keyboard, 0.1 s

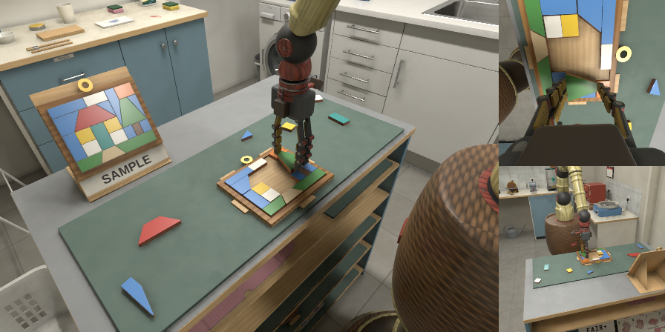R 83 488 643, -1 100 0, -69 0 72, 66. Camera 545, -2 63 77, 100 4 0

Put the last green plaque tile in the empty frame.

> f2 x4
